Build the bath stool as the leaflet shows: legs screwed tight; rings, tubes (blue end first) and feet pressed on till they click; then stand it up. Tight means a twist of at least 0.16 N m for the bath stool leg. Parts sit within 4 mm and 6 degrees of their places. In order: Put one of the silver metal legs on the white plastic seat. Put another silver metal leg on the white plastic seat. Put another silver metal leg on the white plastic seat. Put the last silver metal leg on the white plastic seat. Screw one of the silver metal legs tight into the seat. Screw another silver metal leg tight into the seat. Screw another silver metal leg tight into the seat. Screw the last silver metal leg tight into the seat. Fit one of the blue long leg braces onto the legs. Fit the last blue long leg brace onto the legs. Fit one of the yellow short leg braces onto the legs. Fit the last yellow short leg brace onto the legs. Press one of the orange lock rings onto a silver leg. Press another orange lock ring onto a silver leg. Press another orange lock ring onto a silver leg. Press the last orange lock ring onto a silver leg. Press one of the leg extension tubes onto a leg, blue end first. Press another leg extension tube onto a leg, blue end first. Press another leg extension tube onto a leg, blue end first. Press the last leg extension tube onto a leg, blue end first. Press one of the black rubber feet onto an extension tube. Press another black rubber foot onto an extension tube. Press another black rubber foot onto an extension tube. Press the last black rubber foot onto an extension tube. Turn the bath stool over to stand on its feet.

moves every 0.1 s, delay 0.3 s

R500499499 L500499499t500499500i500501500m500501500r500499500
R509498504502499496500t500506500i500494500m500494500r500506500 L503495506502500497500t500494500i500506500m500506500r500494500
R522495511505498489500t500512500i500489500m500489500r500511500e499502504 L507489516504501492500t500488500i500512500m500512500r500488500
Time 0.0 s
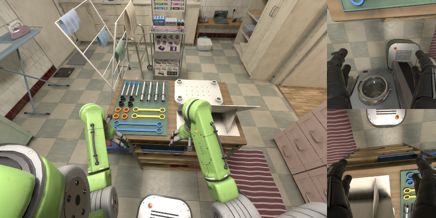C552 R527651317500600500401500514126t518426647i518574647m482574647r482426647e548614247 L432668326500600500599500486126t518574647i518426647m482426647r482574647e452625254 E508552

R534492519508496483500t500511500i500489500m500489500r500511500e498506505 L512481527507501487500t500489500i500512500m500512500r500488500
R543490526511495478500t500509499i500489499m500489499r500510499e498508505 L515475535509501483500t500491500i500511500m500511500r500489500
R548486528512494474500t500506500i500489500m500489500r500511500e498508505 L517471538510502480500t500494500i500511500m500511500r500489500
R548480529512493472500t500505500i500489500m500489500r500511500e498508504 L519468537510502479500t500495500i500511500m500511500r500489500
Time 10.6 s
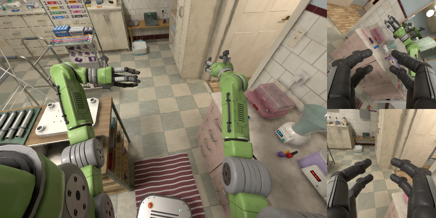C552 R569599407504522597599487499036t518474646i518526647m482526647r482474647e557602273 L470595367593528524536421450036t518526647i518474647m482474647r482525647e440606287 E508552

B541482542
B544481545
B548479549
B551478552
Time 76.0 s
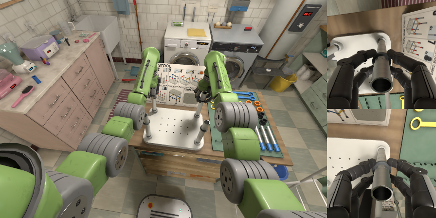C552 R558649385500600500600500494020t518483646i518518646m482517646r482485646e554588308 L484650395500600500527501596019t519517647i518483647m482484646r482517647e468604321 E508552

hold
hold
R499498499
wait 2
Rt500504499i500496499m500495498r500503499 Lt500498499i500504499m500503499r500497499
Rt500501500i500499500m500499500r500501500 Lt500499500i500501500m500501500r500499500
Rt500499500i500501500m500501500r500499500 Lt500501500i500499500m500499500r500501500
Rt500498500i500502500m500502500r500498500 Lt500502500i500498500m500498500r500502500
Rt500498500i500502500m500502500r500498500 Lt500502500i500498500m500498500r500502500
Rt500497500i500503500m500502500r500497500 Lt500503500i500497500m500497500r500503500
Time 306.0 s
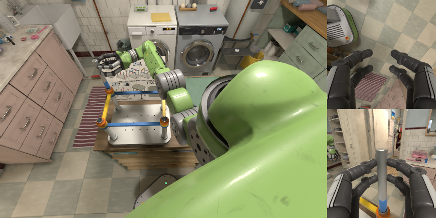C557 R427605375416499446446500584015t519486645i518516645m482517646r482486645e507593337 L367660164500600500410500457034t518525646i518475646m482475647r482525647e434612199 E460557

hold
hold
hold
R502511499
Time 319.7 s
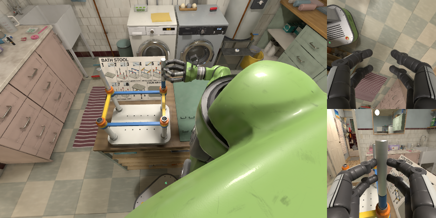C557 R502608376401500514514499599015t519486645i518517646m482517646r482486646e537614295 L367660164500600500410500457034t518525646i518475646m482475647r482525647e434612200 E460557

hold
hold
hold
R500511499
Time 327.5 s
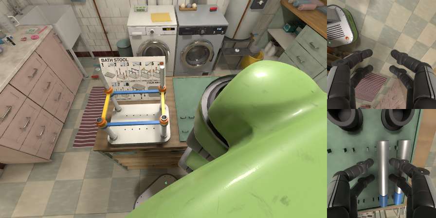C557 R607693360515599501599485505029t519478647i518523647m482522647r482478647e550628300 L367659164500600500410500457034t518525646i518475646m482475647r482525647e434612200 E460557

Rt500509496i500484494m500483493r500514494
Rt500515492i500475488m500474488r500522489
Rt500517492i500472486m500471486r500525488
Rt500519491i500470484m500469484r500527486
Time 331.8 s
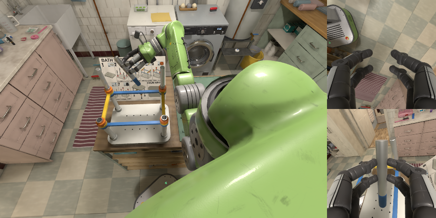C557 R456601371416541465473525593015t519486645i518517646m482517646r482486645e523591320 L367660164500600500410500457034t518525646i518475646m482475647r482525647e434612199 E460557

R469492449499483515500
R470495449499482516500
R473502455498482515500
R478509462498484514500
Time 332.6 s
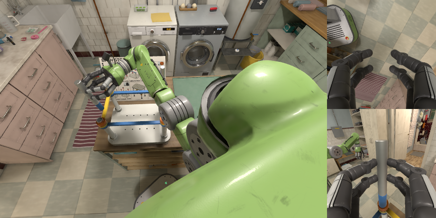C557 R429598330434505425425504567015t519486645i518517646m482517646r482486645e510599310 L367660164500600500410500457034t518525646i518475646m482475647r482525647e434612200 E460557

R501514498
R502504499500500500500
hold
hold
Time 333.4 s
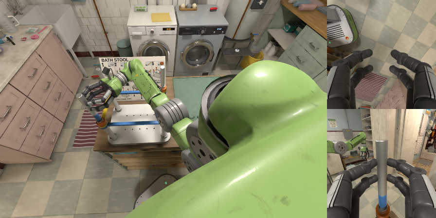C557 R428606326438500421421500562015t519486645i518517646m482517646r482486645e507602310 L367660164500600500410500457034t518525646i518475646m482475647r482525647e434612199 E460557

R502503500
R502505500
R501505499
R501504499
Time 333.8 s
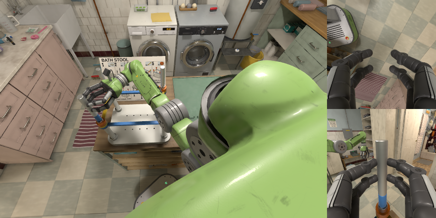C557 R428608326438500421421500562015t519486645i518517646m482517646r482486645e508603310 L367660164500600500410500457034t518525646i518475646m482475647r482525647e434612199 E460557

R502502500
hold
hold
hold
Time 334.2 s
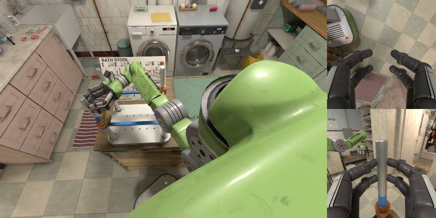C557 R428611326438500421421500562015t519486645i518517646m482517646r482486645e508604310 L367660164500600500410500457034t518525646i518475646m482475647r482525647e434612199 E460557

R501511499
R501522499
R502525500
R502522500
R501519500
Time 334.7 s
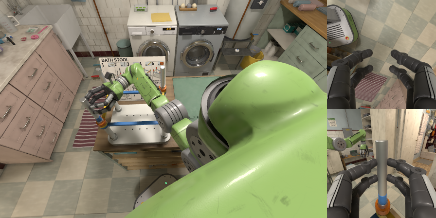C557 R428614326438500421421500562015t519486645i518517646m482517646r482486645e507604310 L367660164500600500410500457034t518525646i518475646m482475647r482525647e434612200 E460557

R502518499
R502518499
hold
R500505498
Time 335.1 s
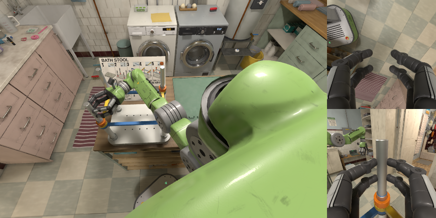C557 R427621327438499422422498562014t519486645i518517646m482516646r482486645e506608313 L367660164500600500410500457034t518525646i518475646m482475647r482525647e433612200 E460557

R498494495t499510495i500480490m500479490r500519491
R498488494t499505498i500486494m500485494r500514494
R499483494t500501500i500493497m500492497r500507497
Rt500496501i500501500m500498499r500502499
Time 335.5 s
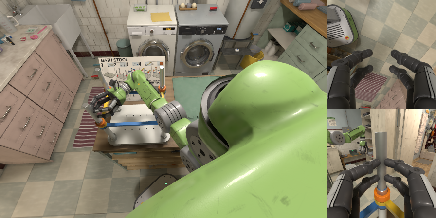C557 R428623326438500422422500562006t519491643i518513645m482513645r482488644e506608311 L367659163500600499410500457034t518525646i518475646m482475647r482525647e433612198 E460557

Rt500493504i500509505m500510505r500493504
Ri500510505m500511505r500493504
R498498498i500510506m500511506
R497498497i500511505m500511505
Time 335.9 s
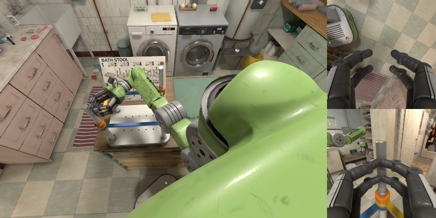C557 R428619326438501421421500562001t518490644i518507642m482506642r482492643e507607311 L367659164500600500410500457034t518525646i518475646m482475647r482525647e434612199 E460557

Ri500503502m500502501
Ri500499499m500498499
R502501500i500497498
R502504500i500497499
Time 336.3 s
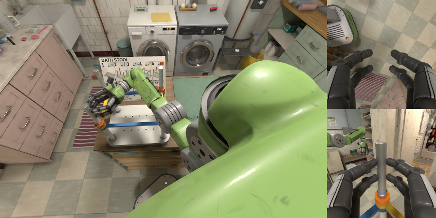C557 R428619326438501421421500562016t518486646i518517648m482518648r482486646e507607311 L367660164500600500410500457034t518525646i518475646m482475647r482525647e434612199 E460557

hold
hold
Rt500499500i500501500m500501500r500499500
Rt500493500i500507500m500506500r500493500
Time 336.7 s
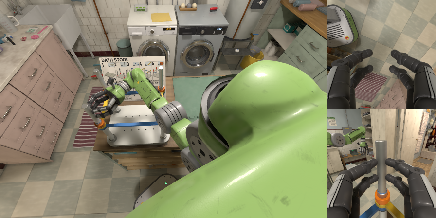C557 R428620326438500421421500562014t518486647i518515647m482515647r482485646e507607311 L367660164500600500410500457034t518525646i518475646m482475647r482525647e434612199 E460557

Rt500490500i500510499m500508500r500492500
Rt500493500i500508500
Ri500504500
hold
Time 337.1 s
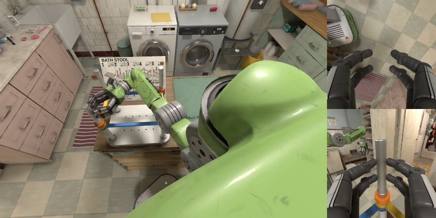C557 R428620326438501421421500562024t518480647i518520647m482519647r482481646e507607311 L367660164500600500410500457034t518525646i518475646m482475647r482525647e434612199 E460557

hold
R500500498i500499500
R498500496
R497499494
R497499494
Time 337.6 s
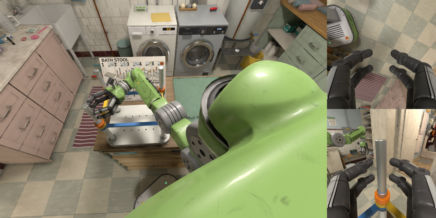C557 R427620326438501421421500562031t518477647i518523647m482523647r482477646e507607311 L367660164500600500410500457034t518525646i518475646m482475647r482525647e434612199 E460557

R498500496
R500499498
hold
Rt500501500i500499500m500498500r500501500
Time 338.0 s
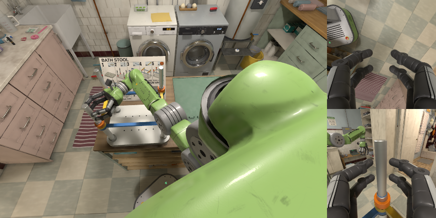C557 R426620324438501421421500562030t518477647i518523647m482523647r482477646e507607310 L367660164500600500410500457034t518525646i518475646m482475647r482525647e434612199 E460557

Rt500505500i500495500m500494500r500505500
hold
Rt500505500i500495500m500494500r500505500
Rt500505500i500495500m500495500r500505500
Rt500507497i500490496m500489495r500511496
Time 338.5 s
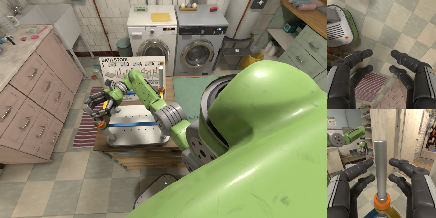C557 R426620324438501421421500562027t518478647i518522647m482522647r482478647e507608309 L367660164500600500410500457034t518525646i518475646m482475647r482525647e434612199 E460557

Rt500518492i500475488m500474487r500525488
Rt500524488i500466481m500465480r500534481
Rt500521489i500470484m500469483r500530483
Rt500520490i500471485m500470484r500530485
Rr500529485
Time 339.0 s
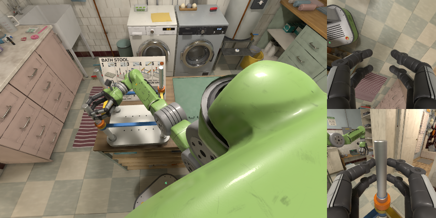C557 R425620323438501421421500562016t518484646i518516646m482516646r482484646e507608309 L367660164500600500410500457034t518525646i518475646m482475647r482525647e434612200 E460557

Rt500520490
Rr500530484
hold
R502498501
R502496501
R502495501
R502493501
hold
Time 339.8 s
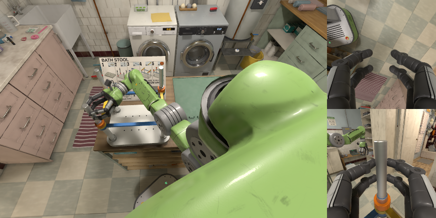C557 R425620323438501421421500562015t518485646i518515645m482515646r482484645e507608309 L367660164500600500410500457034t518525646i518475646m482475647r482525647e434612200 E460557

hold
hold
hold
hold
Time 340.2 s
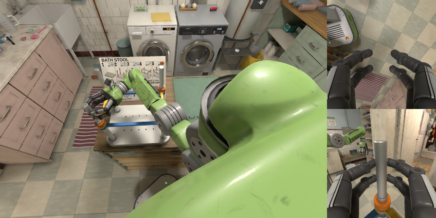C557 R426619323438501421421500562015t518485646i518515645m482515646r482484645e507607309 L368660163500600500410500457034t518525646i518475646m482475647r482525647e434612199 E460557

R501500499
R502503499t500516493i500477489m500476489r500523489
R502503499t500505498i500492497m500491497r500508497
Rt500499500i500501500m500501500r500499500
Rt500499500r500499500
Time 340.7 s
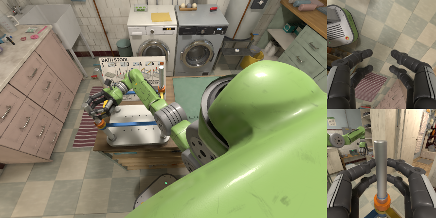C557 R426619323438500421421500562015t518485646i518515645m482515646r482484645e507607309 L368660164500600500410500457034t518525646i518475646m482475647r482525647e434612199 E460557

Rt500499500i500501500m500501500r500499500
Rt500498500i500501500m500501500r500498500
Rt500496500i500503500m500503500r500496500
Ri500503500m500504500
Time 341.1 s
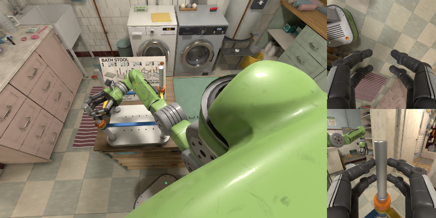C557 R426620324438500421421500562019t518483646i518518646m482518646r482482646e507608309 L367660164500600500410500457034t518525646i518475646m482475647r482525647e434612200 E460557

Rt500498500m500502500r500498500
Rt500499500i500502500m500503500r500499500
Rt500499500i500502500r500499500
Rt500498500r500498500
Ri500502500
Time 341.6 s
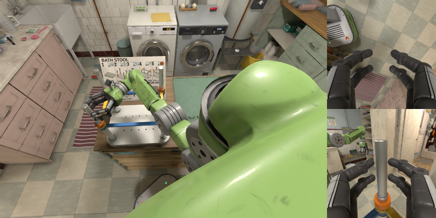C557 R426620324438501421421500562027t518478646i518522646m482522646r482478646e507608309 L367660164500600500410500457034t518525646i518475646m482475647r482525647e434612199 E460557

R501498499m500501500
R503496501
R510493510
R516489520500501499500t500499500
R515481526500504495500t500503499i500495499m500494498r500505499
R512473530501508490500t500501500i500499500m500499500r500501500
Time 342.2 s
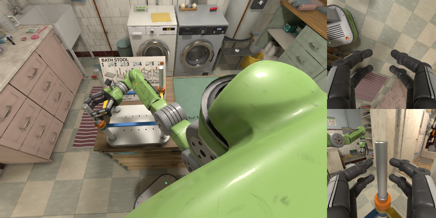C557 R426619324438500421421500562031t518477646i518523646m482523647r482477646e507607310 L367660164500600500410500457034t518525646i518475646m482475647r482525647e434612200 E460557

R513468536501513485500t500503500i500495499m500494499r500505499
R517468543501517481500t500499501i500502501m500502501r500498501
R524479547501517480500
R530493549500517482500
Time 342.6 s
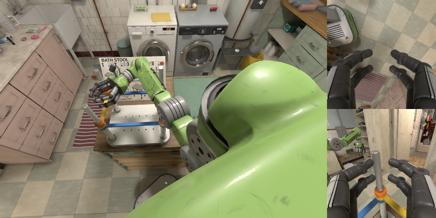C557 R432610337432508427428508569027t518478646i518521646m482521646r482479646e509603313 L367660164500600500410500457034t518525646i518475646m482475647r482525647e434612199 E460557

R534505549499516484500
R537511548499515485500
R538515545499515486500
R540518542499514486500
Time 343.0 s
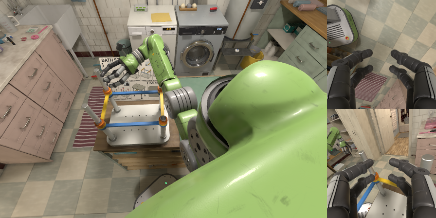C557 R442604358421529446452525584029t518477647i518523647m482522646r482478647e515595318 L367660164500600500410500457034t518525646i518475646m482475647r482525647e434612200 E460557

R541520539499514487500
R543521536499514487500
R545522533498514487500
R547522529498514487500
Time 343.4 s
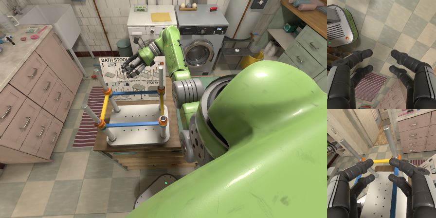C557 R459611378419545462477535591029t518477647i518523647m482522647r482477647e521591325 L367660164500600500410500457034t518525646i518475646m482475647r482525647e434612199 E460557

R550523524498515487500
R552524518498515488500
R552524510498514488500
R549522504498512489500
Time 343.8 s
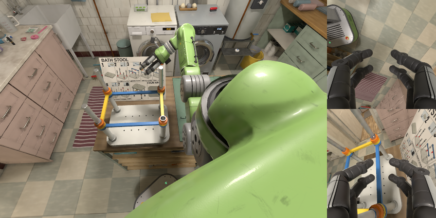C557 R481622394423560480508540591030t518477647i518523647m482522647r482477647e530590330 L367659164500600500410500457034t518525646i518475646m482475647r482525647e434612199 E460557

R543518500498511490500
R539516497498510491500
R542518493497510491500
R549521490497512490500
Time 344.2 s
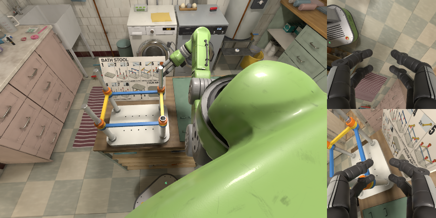C557 R503632398431571492531540586030t518477647i518523647m482522647r482477647e536593327 L367659164500600500410500457034t518525646i518475646m482475647r482525647e434612199 E460557

R554522488497513489500
R555521485496514489500
R554521484496514489500
R554521483496513489500
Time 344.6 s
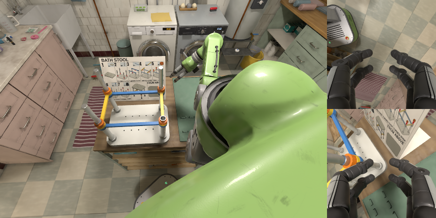C557 R521640395439579499549539578030t518477647i518523647m482522647r482477647e540595322 L367659164500600500410500457034t518525646i518475646m482475647r482525647e434612199 E460557

R553520482496513489500
R553521481496513489500
R553521480496513489500
R554520479496513489500
